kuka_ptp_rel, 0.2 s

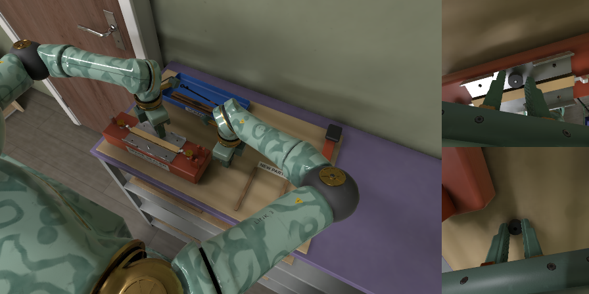R joints 98 38 -108 103 -120 87 -48, 470 -174 28, -1 0 -100, 100 -1 -1, 20. L joints 89 20 -86 103 120 -114 -91, 438 42 93, 0 0 -100, -51 -86 0, 30. Torso joints 316. Base. Camera 101 -322 739, 48 23 -85, 44 -90 1

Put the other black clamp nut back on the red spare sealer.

R: PTP_REL {A1 -0.02, A2 -0.03, A3 0.01, A4 -0.15, A5 0.04, A6 -0.03, A7 -0.12}
R: GRIP(0.4)
L: PTP_REL {A1 3.76, A2 -0.08, A3 -4.18, A4 -0.15, A5 0.25, A6 4.64, A7 22.92}
